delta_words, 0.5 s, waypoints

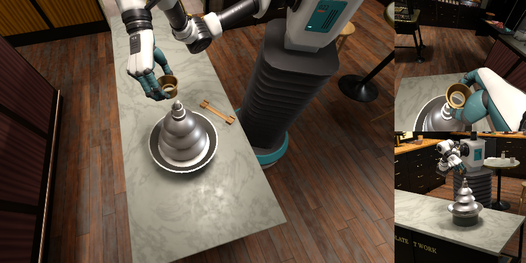R -82 355 330, 41 90 -14, -27 -2 -96, 37, tips 15 19 124, 23 71 125, 6 70 125, -10 43 56, -22 42 51. Base. Camera 1537, -1 87 49, 100 1 0

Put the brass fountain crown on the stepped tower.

R right 18 down 24 near 2 tipaway 1 ccw 5 tipright 1 close 14t503532490i499484496m499486495r499499501l500500500
